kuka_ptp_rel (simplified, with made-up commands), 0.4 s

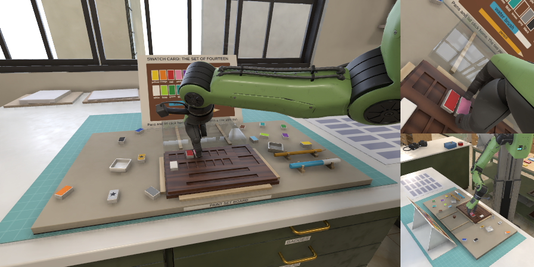R joints -6 34 98 -82 62, 390 -438 53, -15 -3 -99, 53 -85 -6, 14, tips 15 27 124, 15 67 125, 6 45 63, -10 43 56. Torso joints 885. Camera 213 6 337, 32 -84 -44, -93 -36 1

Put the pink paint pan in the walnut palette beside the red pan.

GRIP(15.5)
SET_thumb({thumb_x -1.5, thumb_y -13.6, thumb_z 2.8})
SET_index({index_x -1.2, index_y 13.3, index_z 2.9})
